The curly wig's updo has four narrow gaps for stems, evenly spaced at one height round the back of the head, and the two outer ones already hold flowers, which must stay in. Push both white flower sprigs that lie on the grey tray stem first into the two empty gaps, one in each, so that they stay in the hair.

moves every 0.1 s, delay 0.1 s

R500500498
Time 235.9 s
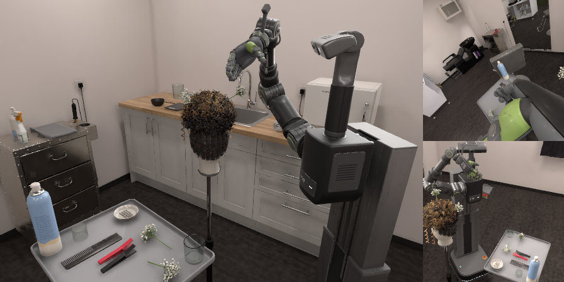C521 R527524470510544411406533505083t516498613i525600610m507602614r489602610l471598591e564561550

Ri499500500m500499500
R500500499i497500500m499483499r499492502l500498501
Ri495500500m499459487r498467499l501481506
Ri494500499m500452466r499447479l502457498
Ri495500499m500469463r500456457l503450476
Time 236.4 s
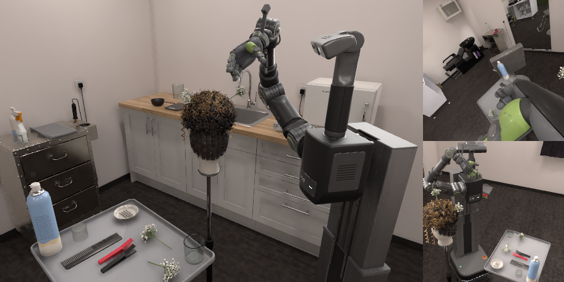C521 R527524470510544411406533505071t516498613i521600610m506572608r487579612l471586596e564561550

Rm501488471r501479457l503467463
Rm501497489r501497474l501490471
Rm500498495
Rm500500497r500500496l500500495
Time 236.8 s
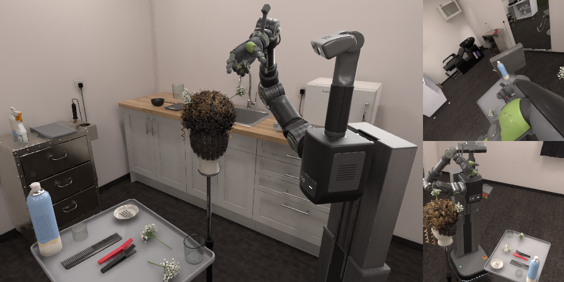C521 R527524470510544411406533505061t516498613i517600609m506550574r488546566l474544561e564561550

R500500494503500501500t500506500i499495502r500500498
R499502488507500503500t500512500i499490503e493493492
R498505480511500505500t500511500e491488486
R496508473515500506500t500511500i500491502
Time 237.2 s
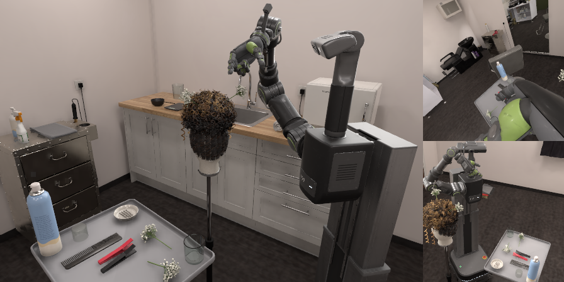C521 R526525467509550414405530507050t516506614i516594611m506550571r488546564l474543558e563559549

R494510470517499507500t500511500i500491502
R492512469517498507500t500510500i500491502
R490514469517497507500t500508500i501490501
R488517469516495507500t500507500i501489501
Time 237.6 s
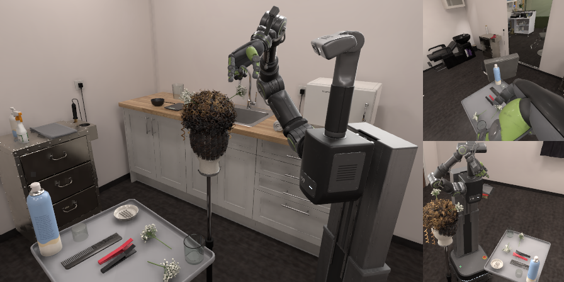C521 R523530455505571429402518511032t516518614i517583613m506550571r488546564l474543558e560551540

R485521469516494507500t500507500
R482524469515492507500t500509500i501492500
R480527469514491506500t500504499i500498500
R477530470514490506500t502516495i502485498m500500498r500500498l500501499
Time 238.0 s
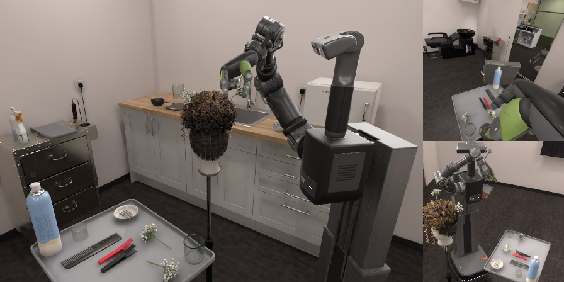C521 R516540443503586448400506503019t516526614i518573613m506550571r488546564l474543558e556547529

R475534472513488506500t500503500i500498500m500500499r500501500l500501500
R474536474512487506500t500501501i500499500r500500501
R473539475511487505500t499495501i499501500m500500501r500500501
R473540476511487505500t501511496i502486497m500500499r500500499l500500499e485506484
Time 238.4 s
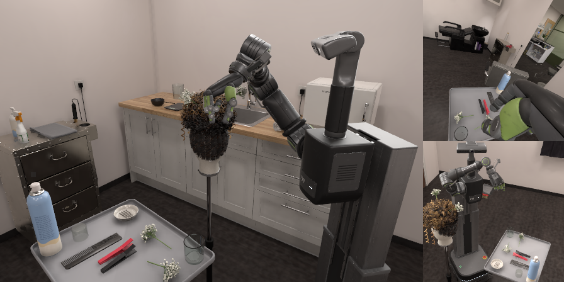C521 R505555432503594467401498486011t517531613i518568613m506550570r488546564l474544558e550547521

R473541478510486506500t500501500i500501500m500500501r499500500l500499500e486508486
R473542481509486506500r500500501
R474543483508486505500t499495502r500500501l500500501
R474544484508486505500
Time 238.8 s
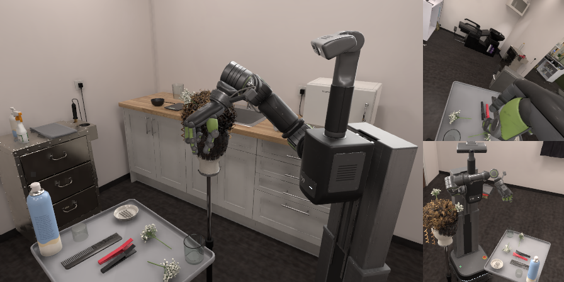C521 R493573423501598482407495465009t517533613i519567613m506550571r488546564l474544558e543551514

R474544484508487506500
R475545485508487507500
R476545486508487507500
R476545487509487507500
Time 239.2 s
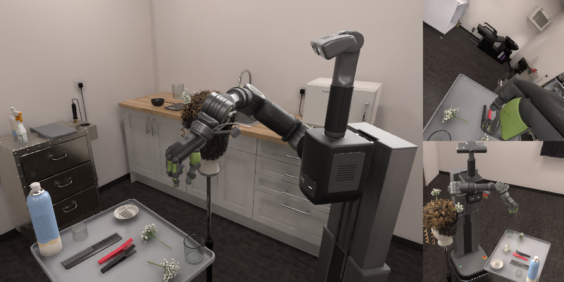C521 R482593417495600495416493446011t516532613i518569613m506550571r488546564l474544558e536558507

R476545487509487508500
R476546487509487509500
R476547487508487509500
R477546488508487509500
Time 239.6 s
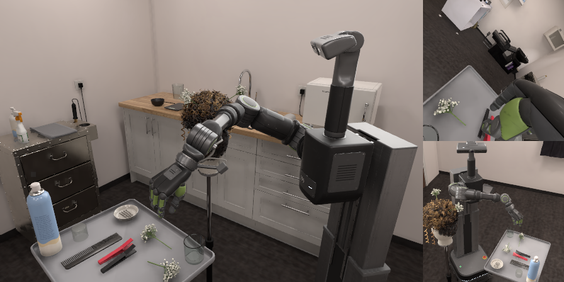C521 R471613412484598507430493429011t516532613i518569613m506550571r488546564l474544558e531567499

R481539490507489507500
R486529493504492506500
R492517497502495504500
hold
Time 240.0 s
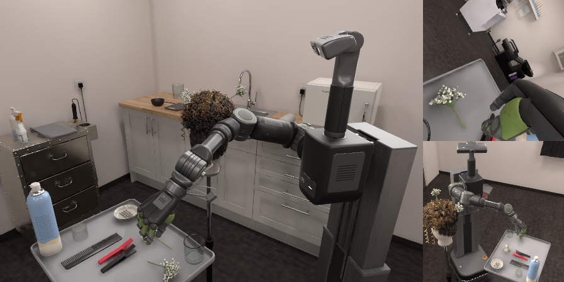C521 R463629408473596512442494419011t516532613i518569613m506550571r488546564l474544558e528576491

hold
hold
hold
hold
hold
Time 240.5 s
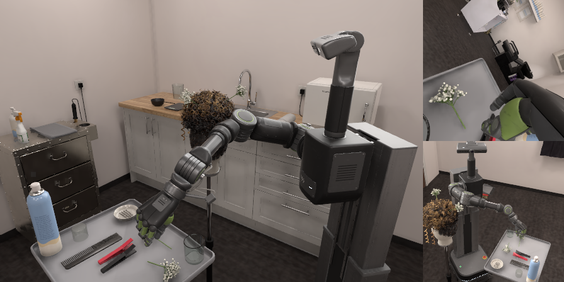C521 R463629408472595512443493418011t516532613i518569613m506550571r488546564l474544558e528577491

R502498499
hold
hold
hold
R503509497501500499500
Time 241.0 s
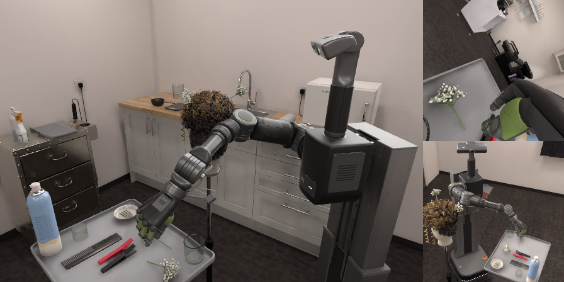C521 R463629408472595512442493418011t516532613i518569613m506550571r488546564l474544558e528577491

R505520494502500498500
R507529492504499498500
R508532492504499498500
R508529493
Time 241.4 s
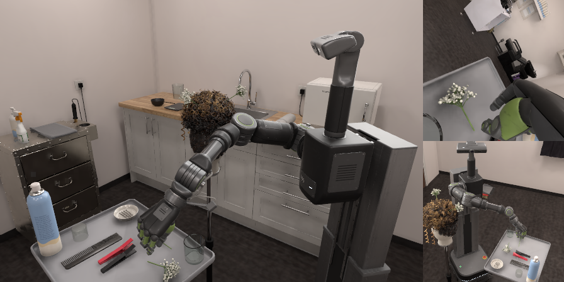C521 R464637406474596515443497418011t516532613i518569613m506550571r488546564l474544558e528580487

R507524495t500502500
R505519497500500500500
R504513498t501507498i501496499m500500498r500500498l500500499
R503507499t500501500i500498500m500500499r500500499
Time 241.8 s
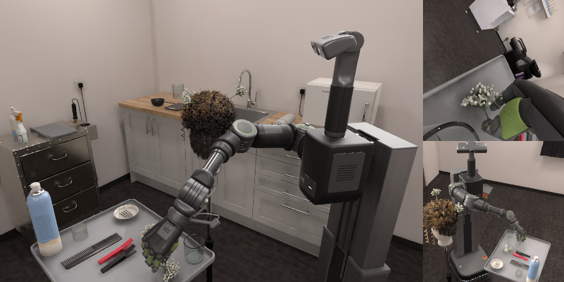C521 R467648404476596517443500418010t516533613i518569613m506550571r488546564l474544558e528585484

Rt500504499i500498500
Rt501508498i500495499m500499498r500500498l500500498
Ri501493499m500500497l501500498
Rt502511497i501491498m500500497r500500498l501500498
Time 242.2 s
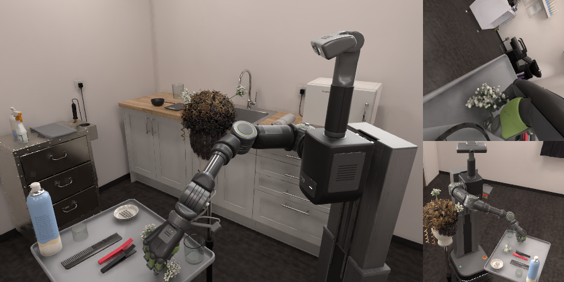C521 R467650403476596517443500418004t516538612i519565613m506550570r488546562l474544557e528586484

R500498500t501505499i501496499m500500497r500500498l501500498
R501493500t500502501i500499500r500500498
R500486500m500500497r500500498l500500498
R498475501t499493503i500502501m500500505r500500504l499500503
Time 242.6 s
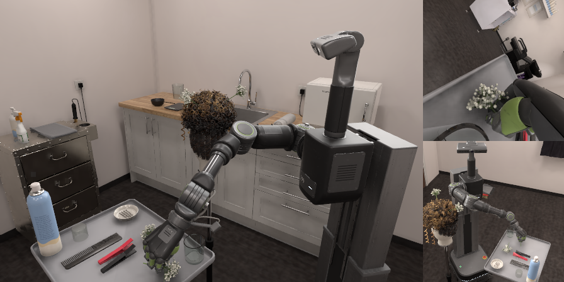C521 R467649403476596517443500418000t517545611i520559611m506550566r488546560l475544555e528585484

R496466504t499499502i500497499
R495463505t500502501i501496499
R495468505l500500502
R497481502i501497499
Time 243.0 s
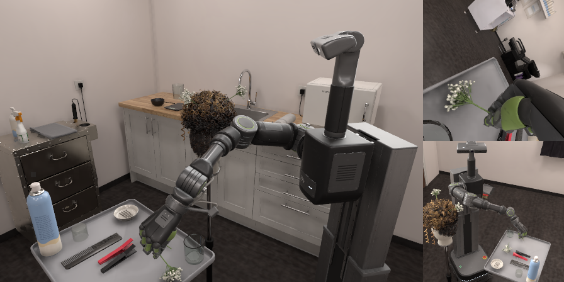C521 R465636405476596516443500418000t516542614i520556611m506550570r488546563l474544557e528580486

Rt501509497i501492497m500500499r500500499l500500499
Rt502514494i502488495m500500497r500500498l501500498
Rt503516493i502489495
R499500503500504500500t504517494m500500497r500500498l501500498
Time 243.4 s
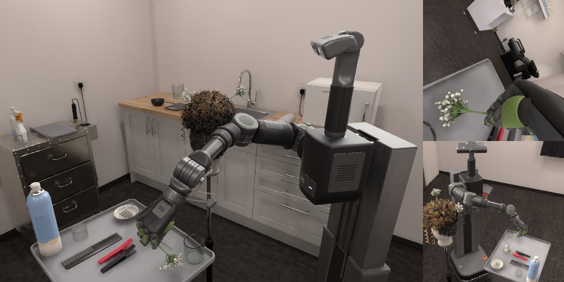C521 R464632405476596516443500418000t515542614i521553610m506550569r488546563l474544557e528579486

R495502508500512500500t505515495m500500497r500500498
R491507511500517500500i501492497r500500498l500500498
R490513511500518501500
R491519511500519500500m500500498r500500498l500500498
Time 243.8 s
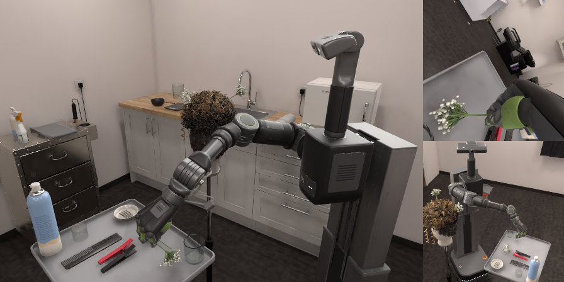C521 R462633408479596520432500427000t514542613i521552609m506550566r488546560l475544555e529579484

R492522510500519500500
R494523508500518500500
R496524505500517500500t506515494m500500498r500500498l500500498
R498519502501513501500
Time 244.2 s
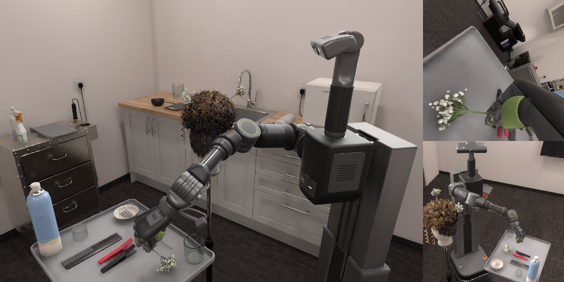C521 R458643413485596525414500449000t515543613i521553610m506550564r488546559l475544553e530583479

R500513500501507501500t505512495i501493497m500500498r500500498
R502508500t503506498i501497499m500500499r500500499
Rt499500500i500501500m500500501r500500501l500500501
Rt499500500
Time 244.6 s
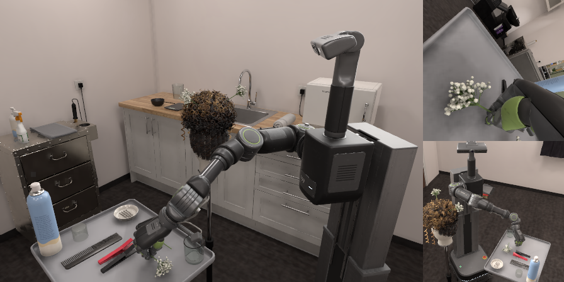C521 R457649413488596527408500460000t515543613i521552610m506550562r488546557l475544551e531588474

Rt500499500i499502501
R501499500i499503501
Rt501499499i499504501
R501499500t501492500i498511502m500500503r500500502l500500501
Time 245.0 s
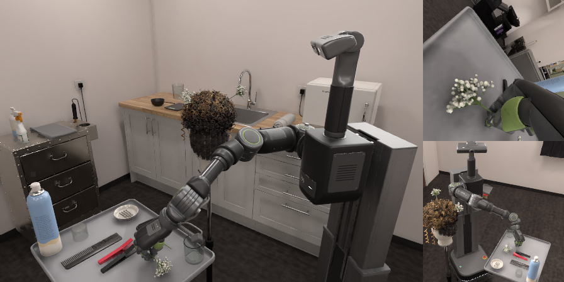C521 R457650413488596527408500460000t514541613i520554610m506550563r488546558l474544552e531588474

Rt501487500i498514502m500500505l500499502
Rt501490500m500500505l500500504
Rt501496500m500500504r500500502
Rt501500500m500500503
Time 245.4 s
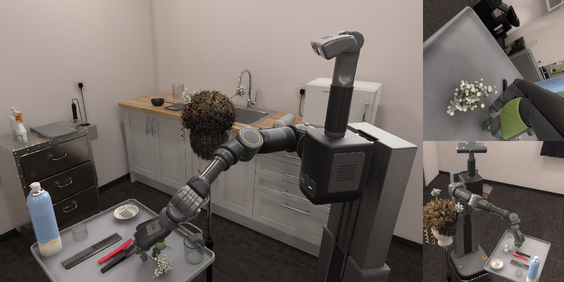C521 R457650413488596527408500460009t515531613i519564612m506550568r488546560l474543554e531588474

Rr500500502l500500501
Rr500500503l500500502
Rt501501500
hold
hold
Rt501502500
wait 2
